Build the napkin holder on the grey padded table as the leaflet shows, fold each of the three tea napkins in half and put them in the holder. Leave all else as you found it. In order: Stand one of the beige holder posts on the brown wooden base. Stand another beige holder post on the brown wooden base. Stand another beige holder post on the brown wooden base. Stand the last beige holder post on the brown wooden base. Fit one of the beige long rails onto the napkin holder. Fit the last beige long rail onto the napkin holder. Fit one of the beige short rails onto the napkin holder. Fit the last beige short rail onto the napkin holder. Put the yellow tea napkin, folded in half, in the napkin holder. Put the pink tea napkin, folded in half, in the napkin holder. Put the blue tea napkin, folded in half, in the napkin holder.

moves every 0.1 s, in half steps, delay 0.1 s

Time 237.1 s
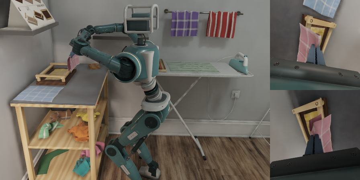C523 R383616717442582501582558499002e486567742 L383614676443582500418443500002e419579602

hold
hold
hold
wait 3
R495500502 L496500500499500502500
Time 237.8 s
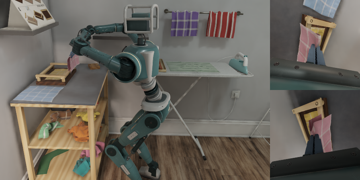C523 R383616716442582501582558499002e486567742 L383614676443582500418443500002e419579601

R489500503501500503500 L488500500
R480500503500500504500 L478500502500500504500
R472500505501500507500 L473502503500500509500
R465500506500500509500 L466502504499500511500
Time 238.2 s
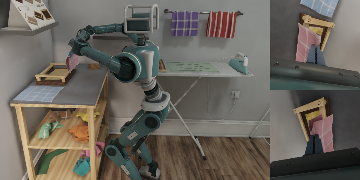C523 R380616717441580501580559499002e484568742 L380614677441581500419441500002e419579602

R460500506500500512500 L461502504499500511500
R459502505500500512500 L459502505500500512500
R459500505500500512500 L459502505500500512500
R458500506500500512500 L459500505500500512500
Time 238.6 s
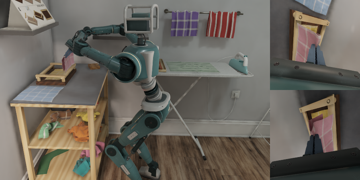C523 R372616718435576500576565499002e480570740 L371615678435576500424435500002e419580603

R459500507500500512500 L459502505499500511500
R460504506500500509500 L461504504499500511500
R461504504501500507500 L462504502500500509500e504502509
R464508503501500507500e477510483 L465508501501500507500
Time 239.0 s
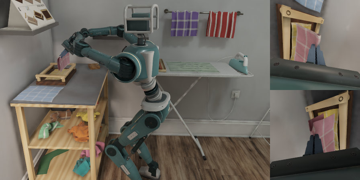C523 R363617719429571500571571500002e476573738 L363615679429570500430429501002e420582606

R467508502 L465508501
R467510502500500504500 L467512502500500504500
R467512502500500504500 L468514501
R467514502 L466512500500500504500
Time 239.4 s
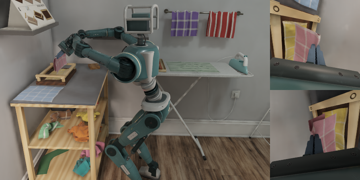C523 R355619720427568500568573500002e470576734 L355618680427568500432427500002e420584608

R467512502501500503500 L466512500
R467512502500500504500 L468514501500500504500
R467512502 L468512501
R467512502500502504500 L468512501
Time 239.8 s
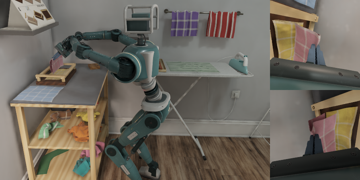C523 R348622720425567500567575500002e465581730 L348620680425566501434425500002e421588611

R469512503 L468514501499500502500
R471512502501500503500 L470512500500500504500
R474510502501500503500 L475510500
R481506501 L482506499
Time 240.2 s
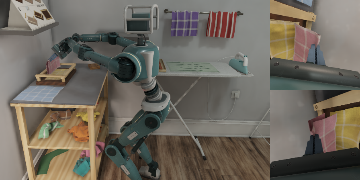C523 R342624720424565500565576500002e459586724 L342623681424565501435424501002e423591616

R490504501 L489502499
R496500503 L496502500
hold
hold
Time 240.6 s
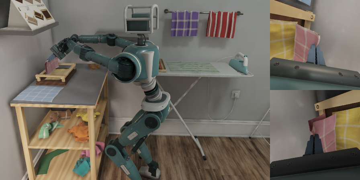C523 R339625721424565500565576500002e457589721 L339624681424565501435424500002e425593619

L499500497499498502500
hold
hold
L500500500500500500500
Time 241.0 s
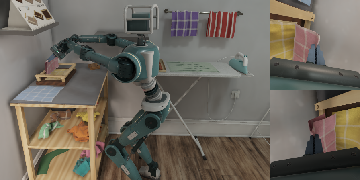C523 R339625720424565500565576500002e457589721 L339624681423564500436423500002e425593619

hold
hold
hold
hold
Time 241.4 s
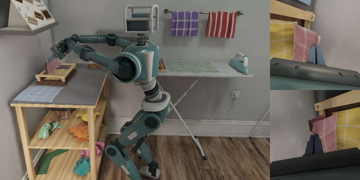C523 R339625721424565500565576500002e457589721 L339624681423564501436423500002e425593619

R500502500
R499504502 L498504499
R497508501501500503500 L498508499
R497510501 L498512499499500502500
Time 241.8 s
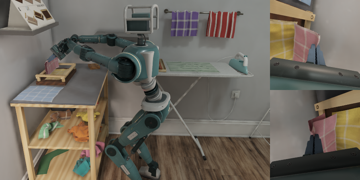C523 R339626721424565500565576500002e457589721 L339624681423564501436423500002e425593619

R495514502500502504500 L496514500
R493514501 L494514499499500502500
R490512501500500504500 L489510499500500504500
R486508501500500504500 L485508499499500506500
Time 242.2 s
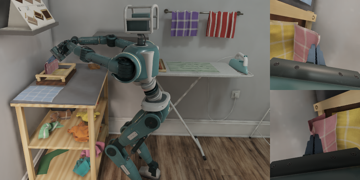C523 R338629721422563501563578500002e456591721 L338627681422563501437422501002e425595620

R484506500500500504500 L484506500499500506500
R483506502500500504500 L484506500500498504500
R486506501502500505500 L485506499500498504500
R490508501500502504500 L489508499500500504500
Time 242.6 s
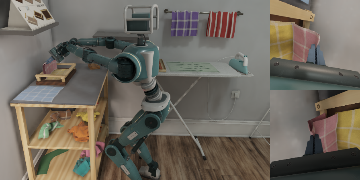C523 R335630721420560500560580500002e454594718 L335629681420560500440420500002e428598624

R497508501 L496510498
R502510501 L503510499500500500500
R510510503501500498500 L510510499499500497500
R515510501500500496500 L516510500500500496500
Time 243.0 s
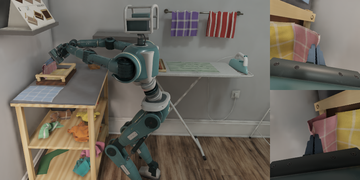C523 R334632720419559500559581499002e454595717 L334631681419559501441419501002e428599624

R518510501500500496500 L517510498500500496500
R518512501500500496500 L519510499500498496500
R519512503501500494500 L519512499498498495500
R520514502501500494500 L519512499499500493500
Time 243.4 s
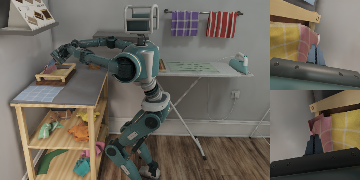C523 R338635721421562500562579499002e456594721 L338633681421562500438421500002e424598619

R520514502501500494500 L519514499501500494500
R520516502499500493500 L519516499501500494500
R520516502499502493500 L519518499499500493500e495494488
R521516503501502494500 L521518500499500493500
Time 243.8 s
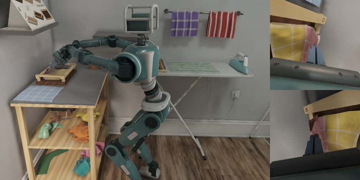C523 R342638721424565500565576500002e458592725 L342636681425566501434425500002e422598616

R522516501501500494500 L519516499499498493500
R520518502499500493500 L521518500499498493500
R520518502499500493500 L521516500498500495500
R521516500499500493500 L520516497498500495500
